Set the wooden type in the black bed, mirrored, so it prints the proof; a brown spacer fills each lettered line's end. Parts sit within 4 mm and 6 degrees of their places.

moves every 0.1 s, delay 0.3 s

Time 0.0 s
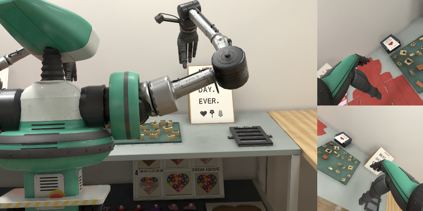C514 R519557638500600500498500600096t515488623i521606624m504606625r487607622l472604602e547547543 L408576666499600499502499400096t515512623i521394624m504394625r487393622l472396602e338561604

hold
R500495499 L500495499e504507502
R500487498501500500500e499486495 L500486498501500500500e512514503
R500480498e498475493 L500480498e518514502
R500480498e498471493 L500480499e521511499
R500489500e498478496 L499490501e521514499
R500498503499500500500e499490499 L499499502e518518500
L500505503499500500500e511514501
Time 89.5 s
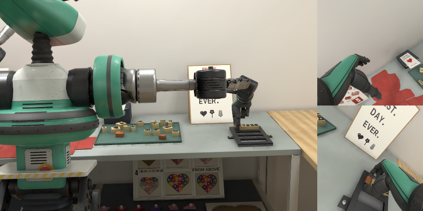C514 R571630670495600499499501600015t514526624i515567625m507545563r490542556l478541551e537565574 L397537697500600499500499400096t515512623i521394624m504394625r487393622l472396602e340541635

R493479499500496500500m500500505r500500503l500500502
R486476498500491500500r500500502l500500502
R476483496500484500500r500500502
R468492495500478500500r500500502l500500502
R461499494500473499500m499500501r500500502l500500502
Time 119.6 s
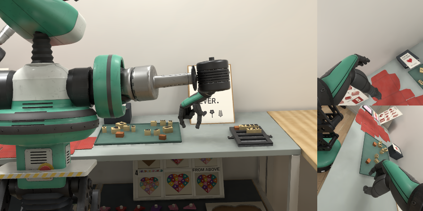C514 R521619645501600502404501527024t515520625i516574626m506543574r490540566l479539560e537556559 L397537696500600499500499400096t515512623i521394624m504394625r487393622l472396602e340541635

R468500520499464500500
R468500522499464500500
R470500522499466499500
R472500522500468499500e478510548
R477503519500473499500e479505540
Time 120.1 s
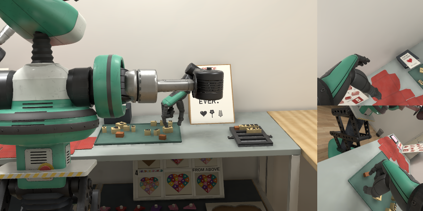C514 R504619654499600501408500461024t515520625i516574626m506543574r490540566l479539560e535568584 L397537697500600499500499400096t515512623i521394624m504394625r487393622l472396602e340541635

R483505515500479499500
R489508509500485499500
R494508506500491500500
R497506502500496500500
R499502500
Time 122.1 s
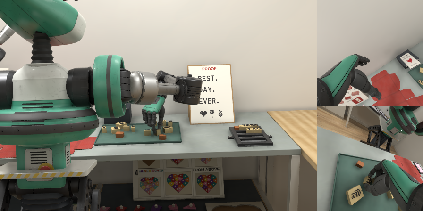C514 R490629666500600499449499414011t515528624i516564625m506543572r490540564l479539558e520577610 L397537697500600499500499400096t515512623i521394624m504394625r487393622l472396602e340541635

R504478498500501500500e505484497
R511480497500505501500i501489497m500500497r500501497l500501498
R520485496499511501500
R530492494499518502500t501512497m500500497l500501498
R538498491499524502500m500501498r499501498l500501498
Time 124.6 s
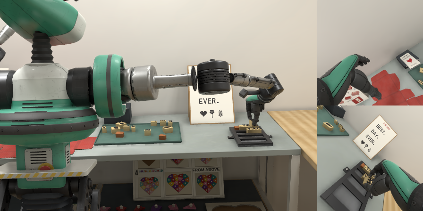C514 R583617647498598522475479594011t515529624i515563625m506544564r490542556l478542551e536556556 L397537696500600499500499400096t515512623i521394624m504394625r487393622l472396602e340541635

R502505500
R500502500
hold
hold
R498500501501501498500
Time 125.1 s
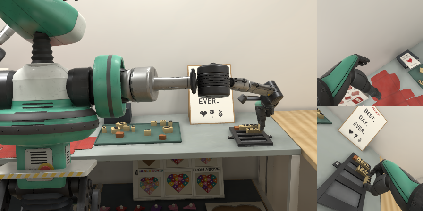C514 R591621646505597524499476597010t515529624i515563625m506544564r490542556l478542551e536558552 L397537697500600499500499400096t515512623i521394624m504394625r487393622l472396602e340541635

R496502502503502497500
R497507501e499507494
R499512500e500512498
R500512500
R500510500
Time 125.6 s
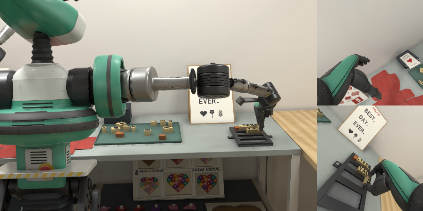C514 R590622646508596526500473596010t515529624i515563625m506544564r490542556l478542551e536558551 L397537697500600499500499400096t515512623i521394624m504394625r487393622l472396602e340541635

R499506497
R499502494499500500500e499502496
R500500497493500500500e500499502
R500500501487500500500
R500500504484500500500t501508498m500501499r500501500
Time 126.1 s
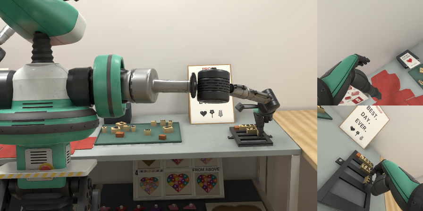C514 R590627646508596527499473596010t515530624i515564625m506544564r490542556l478542551e536562551 L397537697500600499500499400096t515512623i521394624m504394625r487393622l472396602e340541635

R501501505484500500500
R502501504490500500500
R503500502496500500500
R504499501499500501500
R503500501
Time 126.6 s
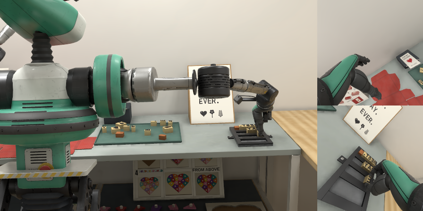C514 R590628647509600504499496600011t515530624i515565625m506545563r490542556l478542551e537560557 L397537697500600499500499400096t515512623i521394624m504394625r487393622l472396602e340541635

R501500501500500501500
hold
hold
hold
R500500500t500505499i501494499
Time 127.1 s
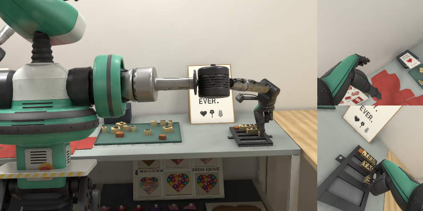C514 R591628647507600502499498600012t515529624i515565625m506545563r490542556l478542551e537561561 L397537697500600499500499400096t515512623i521394624m504394625r487393622l472396602e340541635

Rt500501500i500501500
Rt500499500
R500499500t500499500i500502500
R500498499t500498500i500502500
R500497498t500498500i500503500
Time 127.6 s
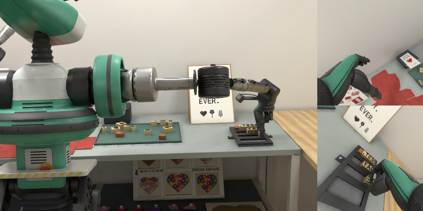C514 R592628647507600502499498600013t515528624i515566626m506545563r490542556l478542551e537561561 L397537697500600499500499400096t515512623i521394624m504394625r487393622l472396602e340541635

R499493498t500493500i500507500m500499504r500500503l501498502
R497487499m500498507r500499504l501497503
R490479502m500498507r500497504l500498505
R481476505500499501500i500501500m500500506r500499505
R469483509m500500505r500499505l501500503
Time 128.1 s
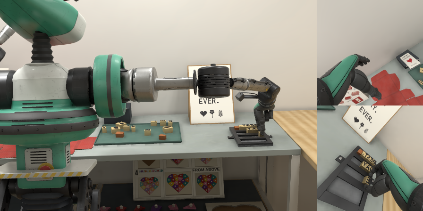C514 R591626647507600502499498600021t515522624i515572626m506544565r490542558l479540552e537560560 L397537697500600499500499400096t515512623i521394624m504394625r487393622l472396602e340541635

R458493513500499501500m500500502r500500504l501500502
R449498515500498501500m500500502
R444499515500498501500l500500502
R441499514500498501500r500500501
R441500514500498502500
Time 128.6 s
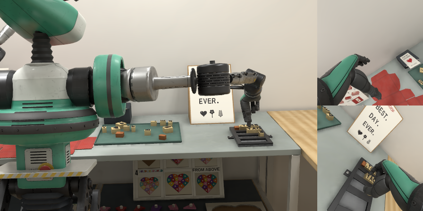C514 R576619650507600502498498600024t515520624i515574626m506543573r490540565l479539558e536557553 L397537696500600499500499400096t515512623i521394624m504394625r487393622l472396602e340541635

R441500514500498502500e500500501
R441500515500498502500
R441500515500498501500
R441500515499498501500
R441500515499498502500
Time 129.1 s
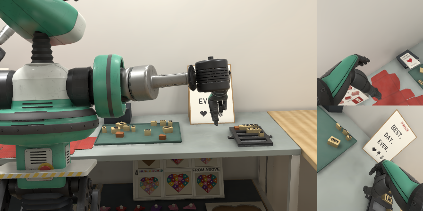C514 R545618657505600502495498600025t515520624i515574626m506543574r490540566l479539559e535554549 L397537696500600499500499400096t515512623i521394624m504394625r487393622l472396602e340541635

R441500515499498502500
R442500514500498501500
R442500514500498501500
R441500514499498501500
R441500514499498501500
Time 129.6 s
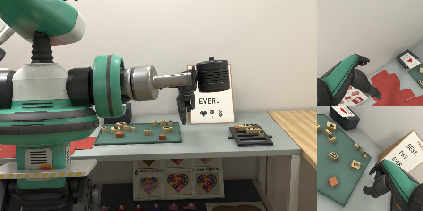C514 R513618664504600501491499600025t515520624i515574626m506543574r490540566l479539559e536555557 L397537697500600499500499400096t515512623i521394624m504394625r487393622l472396602e340541635

R441500514500498501500
R441500514500498501500
R441500514499498501500e490518548
R441500514499498501500
R441499515500497500500
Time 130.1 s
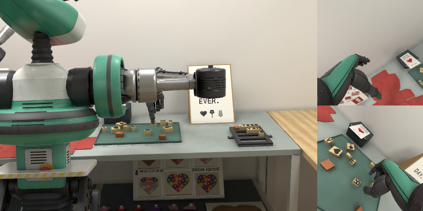C514 R485618670502600501489499599025t515520624i515574626m506543574r490540566l479539559e537564575 L397537697500600499500499400096t515512623i521394624m504394625r487393622l472396602e340541635

R442500514
R445500513500498501500
R450501511500498501500
R459504509
R468508507500499501500e479506522
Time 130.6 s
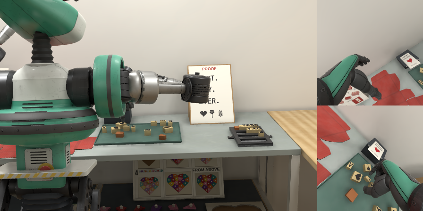C514 R451618677501600500484500599025t515520624i515574626m506543574r490540566l479539559e527574602 L397537697500600499500499400096t515512623i521394624m504394625r487393622l472396602e340541635

R479510505
R489508503
R496506500
R499502500
hold
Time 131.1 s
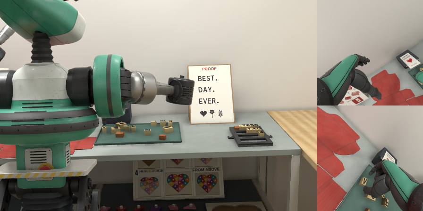C514 R433622681500600499483501598025t515520624i515574626m506543574r490540566l479539559e514579616 L397537697500600499500499400096t515512623i521394624m504394625r487393622l472396602e340541635

hold
R503508501
R505516502501500499500
R504516501
R501510500
R500504500
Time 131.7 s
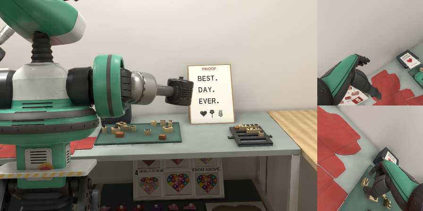C514 R433624681500600500483500598025t515520624i515574626m506543574r490540566l479539559e514580617 L396537697500600499500499400096t515512623i521394624m504394625r487393622l472396602e340541635

hold
R500500499
hold
hold
hold
Rt500506500i500494500
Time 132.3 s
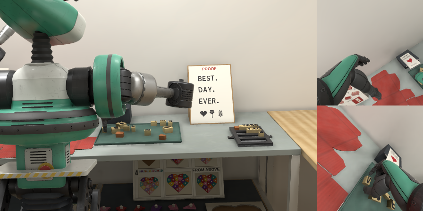C514 R434629682500600500483500598025t515520624i515574626m506543574r490540566l479539559e514582616 L397537697500600499500499400096t515512623i521394624m504394625r487393622l472396602e340541635

Rt500511500
Rt500505500i500494500
Rt500504500i500493500
Ri500496499
Rt501507498i501492498m500500498r500500498l500500499
Rt501512497i501489497m500500497r500500497l501500497
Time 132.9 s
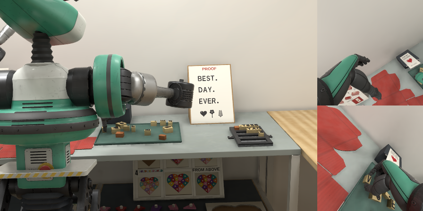C514 R434629682500600500483500598014t515527624i515568626m506543574r490540566l479539559e514582616 L397537697500600499500499400096t515512623i521394624m504394625r487393622l472396602e340541635

Rt501513497i501489497m500500497r500500497
R500495500i502488497m500500497r500500497l501501497
R500488500t501512497m500500497r500500497
R501482500m500500497r500500497l500500498
R502479499m500500497r500500497l500500498
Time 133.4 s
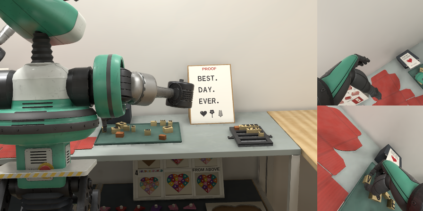C514 R434629682500600500483500598011t515529624i515565625m506543571r490540563l479539557e514582616 L397537697500600499500499400096t515512623i521394624m504394625r487393622l472396602e340541635

R509479497500501500500
R519482495m500500497r500501497l500501498
R531488492501501500500e522488478
R542494489m500500497l500501498e528487467
R551499486502501500500m500501498r500501499l500501499e531488456
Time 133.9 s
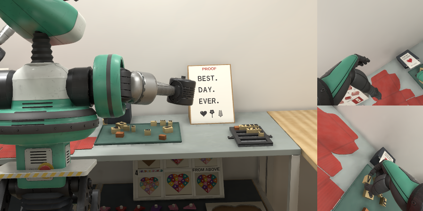C514 R436619681500600501483500599011t515529624i516565625m506543567r490540559l479540553e515579615 L396537697500600499500499400096t515512623i521394624m504394625r487393622l472396602e340541635

R557500484502502500500e530485449
R560500483502502500500
R560499484503502500500m500501499r499501499
R560499484503502500500
R560499484502502500500
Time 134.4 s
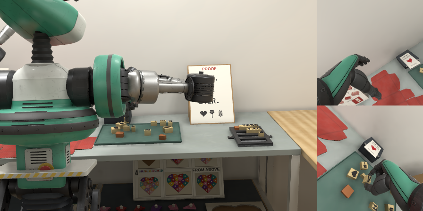C514 R462617675501600504486496599011t515529624i516565625m506544563r490542557l478541551e530572596 L397537697500600499500499400096t515512623i521394624m504394625r487393622l472396602e340541635

R560499484502502500500
R561499484503502500500
R561500483503502499500e496482458
R560500484503502499500
R560499484503502500500
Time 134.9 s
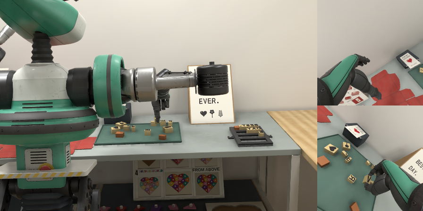C514 R494617668501600509489491599011t515529624i516565625m506545562r490542556l478541551e537560567 L397537697500600499500499400096t515512623i521394624m504394625r487393622l472396602e340541635

R561500483502503500500
R560499483502503499500
R560500484503502499500e495500484
R560499484503502499500e497508487
R560500483503502499500
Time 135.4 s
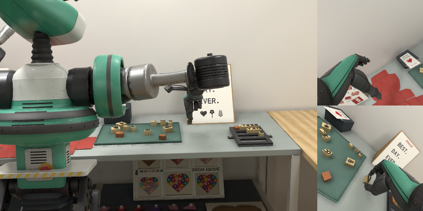C514 R526618660501599514493487599011t515529624i516565625m506545562r490542556l478541551e535551549 L397537697500600499500499400096t515512623i521394624m504394625r487393622l472396602e340541635

R560500483502502499500
R559501483502502499500
R557501484503501499500
R554501485503501499500
R546501487502502499500
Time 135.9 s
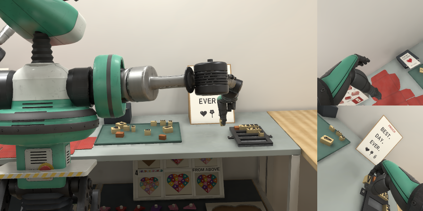C514 R558617653503598518496482598011t515529624i516565625m506545562r490542556l478541551e533554543 L397537696500600499500499400096t515512623i521394624m504394625r487393622l472396602e340541635

R537504489
R527506492501501498500
R516508496
R508506498
R502503499
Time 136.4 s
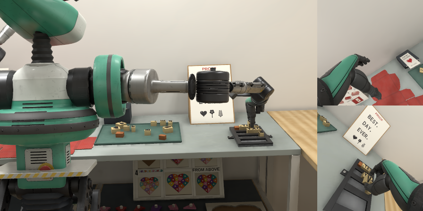C514 R583619647504597522498478597011t515529624i516565625m506545562r490542556l478541551e535561546 L397537696500600499500499400096t515512623i521394624m504394625r487393622l472396602e340541635

hold
hold
hold
R501508499500503500500
R502515499500505500500
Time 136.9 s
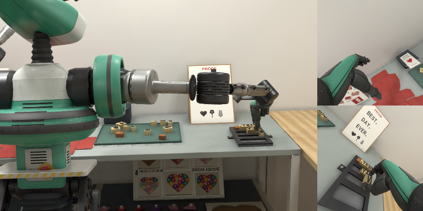C514 R587621646505597523498477597011t515529624i516565625m506545562r490542556l478541551e535563548 L397537697500600499500499400096t515512623i521394624m504394625r487393622l472396602e340541635

R501515499
R500510499
R500505497
R499502495498500500500
R500500497493500500500
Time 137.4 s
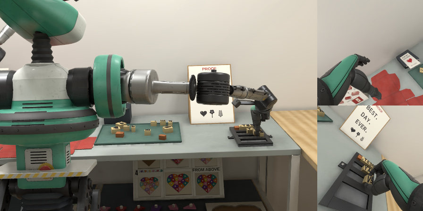C514 R587626646506597523502477597011t515529624i516565625m506545562r490542556l478541551e535563548 L397537697500600499500499400096t515512623i521394624m504394625r487393622l472396602e340541635

R500500501487500500500
R500500504484500500500
R501501504484500501500
R502501503489500500500
R503501502
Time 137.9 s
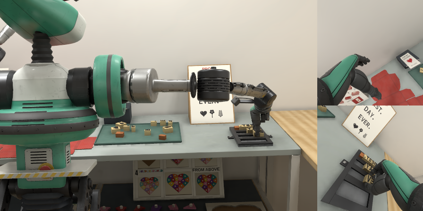C514 R587627646506599511502489599011t515531624i516566626m506545562r490542556l478541551e536561551 L397537697500600499500499400096t515512623i521394624m504394625r487393622l472396602e340541635

R503500501499500500500
R503500500500500502500
hold
hold
R500499500
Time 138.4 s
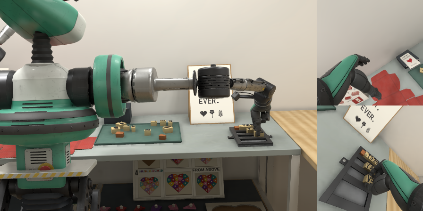C514 R588628647506600498502502600011t515530624i516566626m506545562r490542556l478541551e537561559 L397537697500600499500499400096t515512623i521394624m504394625r487393622l472396602e340541635

hold
Rt502508498i501490497r500501500
R500500500t500503499i500497499r500501500
Rt500499500i500501500r500499500
Ri500501500r500499500
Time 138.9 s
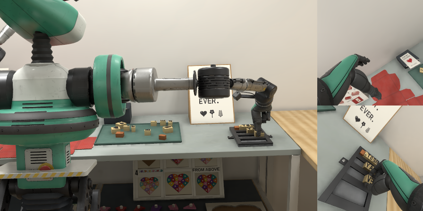C514 R588628647505600498502502600011t515530624i516566626m506545562r490542556l478541551e537561560 L397537697500600499500499400096t515512623i521394624m504394625r487393622l472396602e340541635

Rt500499500i500502500
R500498499t500498500i500502500
R500497499t500494500i500505500m500499502r500500501l500499501
R499492498t500489500i500509500m500499506r500498503l500499504
R496486499t500489500i500509500r500499506l500499503
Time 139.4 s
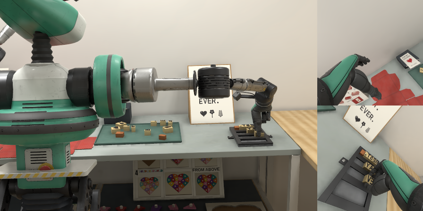C514 R589628647505600498502502600014t515528624i515569626m506545562r490542556l478541551e537561560 L397537697500600499500499400096t515512623i521394624m504394625r487393622l472396602e340541635

R489479501m500500506r500499504l501499505
R480476505m500500506l501499504
R467483510m500499505r500500502l501499504
R455493513r500500502l500500502
R446499515r500500502
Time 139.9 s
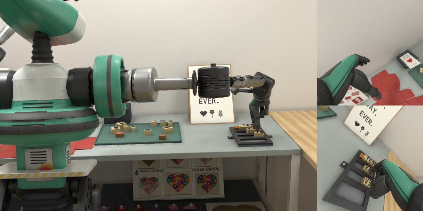C514 R585621647505600498502502600031t515516624i515579626m506544570r490540562l478539556e537560557 L397537697500600499500499400096t515512623i521394624m504394625r487393622l472396602e340541635

R440500516r500500502l500500501e497496489
R438499516r500500502
R438499515
R437500515500503502500
R437500516500507502500
